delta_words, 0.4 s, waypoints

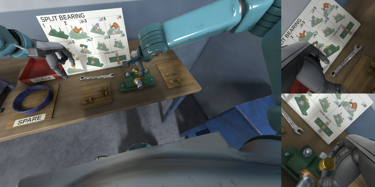R -17 339 348, 0 100 0, -34 0 94, 16, tips 15 25 107, 18 67 108, 6 45 62. L -293 270 289, 0 100 0, -1 0 -100, 40, tips 16 -9 124, 15 -84 126, 6 -43 74. Base. Camera 451, 0 85 53, 100 0 0

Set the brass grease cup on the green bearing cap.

R left 1 down 4 cw 4 open 9t500492501i499507500m500499502 L right 0 close 1t500500500i500500500m500500500 B500500500
